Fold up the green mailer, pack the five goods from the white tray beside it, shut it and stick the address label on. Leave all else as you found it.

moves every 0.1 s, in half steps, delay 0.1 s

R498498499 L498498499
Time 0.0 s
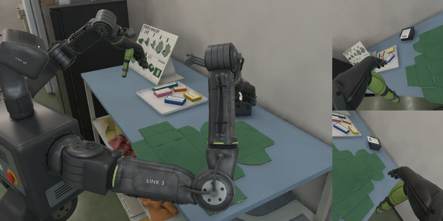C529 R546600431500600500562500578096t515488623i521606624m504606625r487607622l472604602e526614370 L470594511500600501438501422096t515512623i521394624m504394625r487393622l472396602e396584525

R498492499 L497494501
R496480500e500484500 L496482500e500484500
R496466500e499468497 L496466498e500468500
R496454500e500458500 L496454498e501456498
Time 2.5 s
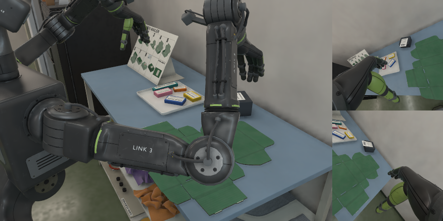C529 R542572411500600500569500572096t515488623i521606624m504606625r487607622l472604602e513585347 L474566497500600501430500428096t515512623i521394624m504394625r487393622l472396602e403555516

B458500431
B459500431
B462500436
B468500446
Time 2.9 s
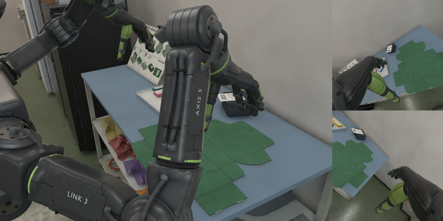C529 R526571368500600500582499557096t515488623i521606624m504606625r487607622l472604602e486585313 L477565467500600501417501444096t515512623i521394624m504394625r487393622l472396602e412556500

B476500458
B485500473
hold
hold
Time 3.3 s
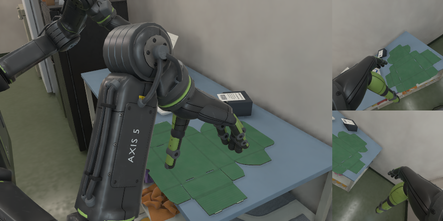C529 R514571348501600501588499547096t515488623i521606624m504606625r487607622l472604602e473585301 L476565451501600501412501453096t515512623i521394624m504394625r487393622l472396602e415556494

hold
hold
hold
hold
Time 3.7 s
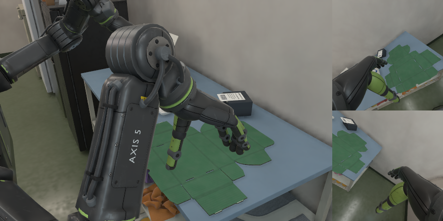C529 R516572349500600500588500547096t515488623i521606624m504606625r487607622l472604602e472585300 L477566452500600501412500453096t515512623i521394624m504394625r487393622l472396602e415556493

hold
hold
hold
hold
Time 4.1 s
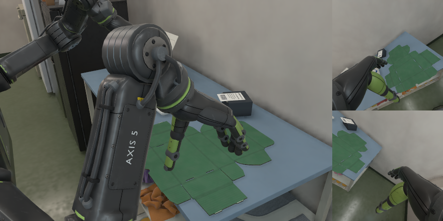C529 R515572348500600500588500547096t515488623i521606624m504606625r487607622l472604602e472585300 L477566451500600501412501453096t515512623i521394624m504394625r487393622l472396602e415555493

R497528534496500498500e492502490 L498532520502502502500e482500522
R496558570494498496500e488500486 L497566538506502502500e463498539
R496574586492498496500e494500492 L499582550506502502500e457500543
R498574586494498498500e508510510 L499582548506502504500e469514535
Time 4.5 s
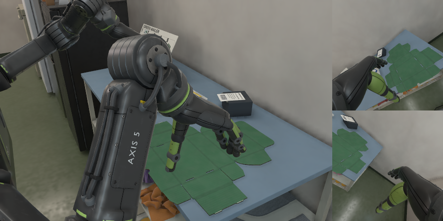C529 R515580357502600497588500548096t515488623i521606624m504606625r487607622l472604602e471585299 L477575457499600504411501454096t515512623i521394624m504394625r487393622l472396602e408556500

R498574584494498498500e519522528 L499580546506502504500e481532530
R498574584494498496500 L501582544508502504500e485540528
R498572582494498496500 L501582546508504504500
R498572582494498496500 L499580546506504502500
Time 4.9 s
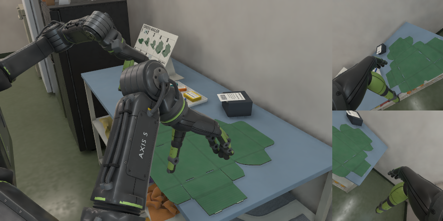C529 R515596375504600492587500549096t515488623i521606624m504606625r487607622l472604602e476591307 L478593467495600509410500455096t515512623i521394624m504394625r487393622l472396602e405563506

R498572584492498496500 L499580546506502502500
R498572584492498496500 L499580546506502504500
R498572582494498496500 L499582546508502504500
R498574582494498496500 L499582546508502504500
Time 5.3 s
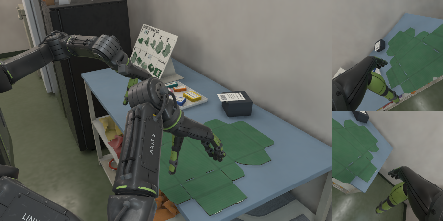C529 R515610391506599487586501550096t515488623i521606624m504606625r487607622l472604602e480597317 L478609476493599513410499457096t515512623i521394624m504394625r487393622l472396602e402571510

R498572582494498496500 L501580544506502502500
R498572582492498496500 L501580544506502502500
R498574580492498496500 L499582544506502504500
R498578576494496496500 L499584538506502502500
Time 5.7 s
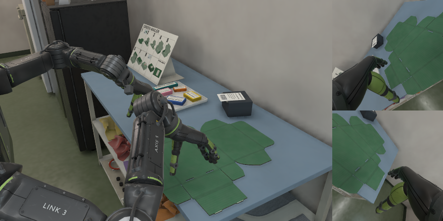C529 R516629411509598481586502551096t515488623i521606624m504606625r487607622l472604602e483606336 L478629487490598518409498459096t515512623i521394624m504394625r487393622l472396602e398582513

R499588558496498496500 L499588526506502502500
R497594536 L498586512
R498582514 L498572504
R498560502 L498550500e502520496
